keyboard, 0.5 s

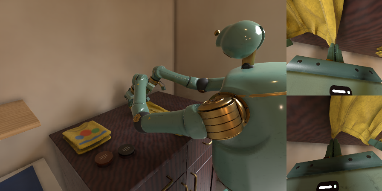R -18 407 1083, -52 84 13, -24 0 -97, 2. L -109 410 961, -37 83 41, -74 0 -67, 2. Base. Camera 487, -2 35 94, 100 6 0

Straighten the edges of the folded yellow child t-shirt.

R> a9 f38 w11 k1 e3 l4 L> a11 f33 w8 k5 q2 l4 x2
